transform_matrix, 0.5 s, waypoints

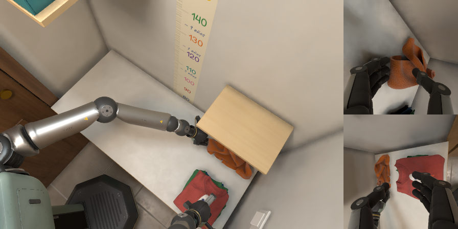R 666 -155 234, 55 5 -84, -71 -50 -50, 50, tips 0 -35 145, 23 33 147, 0 33 147, -23 33 147. L 834 115 44, 63 -30 -72, 62 -37 69, 51, tips 0 35 145, 23 -33 147, 0 -33 147, -23 -33 147. Base. Camera 531 -76 1176, 13 33 -94, 93 -36 1
right matrix: 0.442 -0.712 0.545 0.666 -0.867 -0.496 0.055 -0.155 0.231 -0.497 -0.836 0.234; gripper: 0.050; thumb: 0.000 -0.035 0.145; index: 0.023 0.033 0.147; middle: 0.000 0.033 0.147; ring: -0.023 0.033 0.147
left matrix: 0.477 0.616 0.627 0.834 0.877 -0.373 -0.301 0.115 0.049 0.694 -0.718 0.044; gripper: 0.051; thumb: 0.000 0.035 0.145; index: 0.023 -0.033 0.147; middle: 0.000 -0.033 0.147; ring: -0.023 -0.033 0.147
base: 0.000 0.000 0.000

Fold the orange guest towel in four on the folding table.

right matrix: 0.442 -0.712 0.546 0.666 -0.867 -0.496 0.055 -0.156 0.231 -0.497 -0.836 0.234; gripper: 0.051; thumb: 0.000 -0.036 0.145; middle: 0.000 0.034 0.147
left matrix: 0.476 0.616 0.628 0.838 0.878 -0.373 -0.300 0.113 0.049 0.694 -0.718 0.040; gripper: 0.043; thumb: 0.000 0.031 0.145; index: 0.023 -0.029 0.147; middle: 0.000 -0.029 0.147; ring: -0.023 -0.029 0.147
